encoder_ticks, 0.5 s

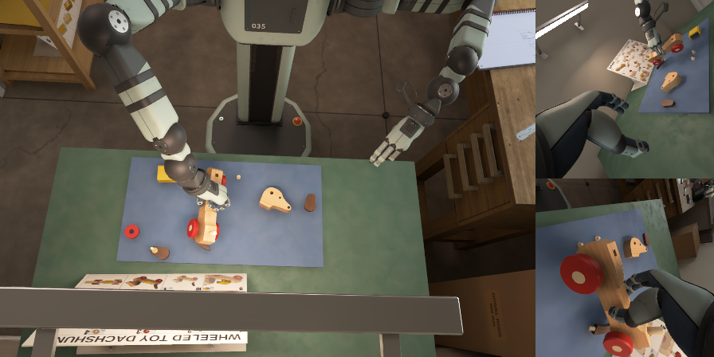R joints 121 24 33 94 19 -20 -112, 541 -152 97, 26 -27 -93, -2 96 -29, 28, tips 13 22 104, 20 62 106, 6 63 105, -8 35 47. L joints 110 100 72 129 37 -8 -96, 420 284 186, 26 -23 -94, -72 60 -35, 62, tips 13 -2 105, 20 -77 105, 5 -76 105, -8 -34 55. Torso joints 790. Base. Camera 795 -55 1065, -32 6 -95, -1 100 6
3421,2323,2418,3120,2259,1816,775,28,13,22,104,20,62,106,6,63,105,-8,35,47,3295,3182,2871,3518,2465,1959,954,62,13,-2,105,20,-77,105,5,-76,105,-8,-34,55,790,0,0,2048

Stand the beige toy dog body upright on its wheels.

3265,2475,2487,3110,2009,1797,693,13,15,39,98,19,51,103,5,55,103,-8,35,47,3296,3182,2871,3518,2466,1959,954,62,13,-2,105,20,-77,105,5,-76,105,-8,-34,55,790,0,0,2048
